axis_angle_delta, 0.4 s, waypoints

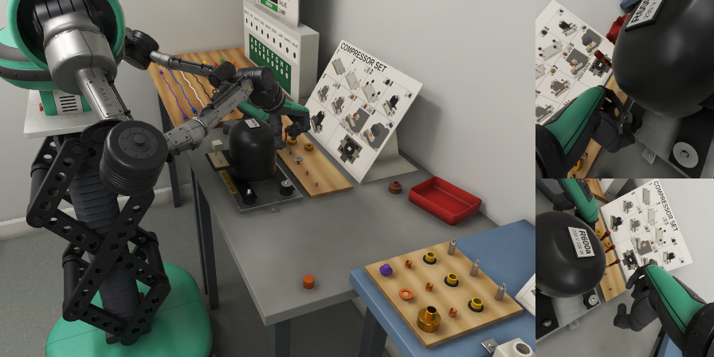R 446 -239 958, 12 -17 -98, 81 58 0, 19, tips 17 23 107, 17 71 108, 6 44 74, -10 40 66, -22 39 59. L 444 -20 851, 0 0 -100, -82 58 0, 12, tips 17 -28 107, 18 -64 108, 7 -45 65, -10 -42 58, -22 -41 53. Base. Camera 53 -1113 1485, 30 78 -55, 93 -36 -1

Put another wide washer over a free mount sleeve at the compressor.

right position: 0.0 0.0 0.0; thumb: -0.1 -0.1 0.0; index: 0.0 0.0 0.0; middle: 0.0 0.0 0.0; ring: 0.0 0.0 -0.1; little: 0.0 0.0 0.0
left position: 0.4 0.0 -0.6; gripper: 0.0; thumb: 0.0 -0.3 -0.2; index: 0.1 0.5 -0.2; middle: 0.0 0.0 0.0; ring: 0.0 0.0 0.0; little: 0.0 0.0 0.0
base: 0.0 0.0 0.0
